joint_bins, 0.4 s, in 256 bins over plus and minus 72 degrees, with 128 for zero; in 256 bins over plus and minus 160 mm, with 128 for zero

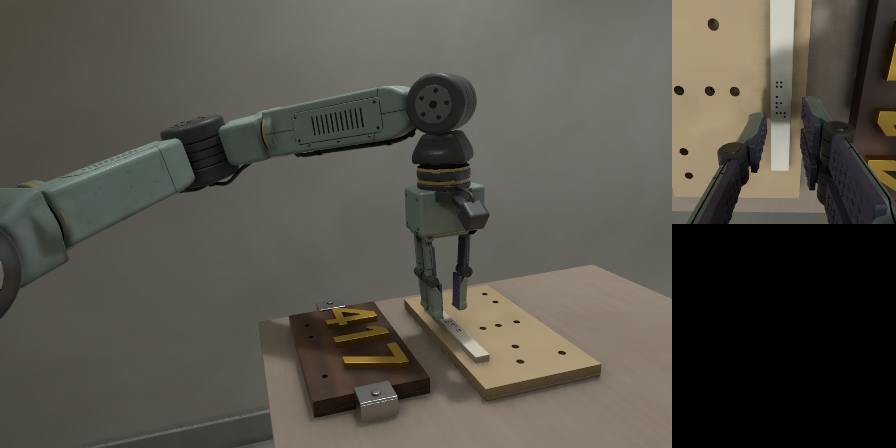R joints -48 99 83 95 80 96 48, 754 -4 60, 0 -1 -100, -99 11 0, 27. Torso joints 562. Camera 452 -486 320, 30 92 -26, 94 -33 -8

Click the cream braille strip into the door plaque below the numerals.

128 128 128 127 128 128 130 57 128
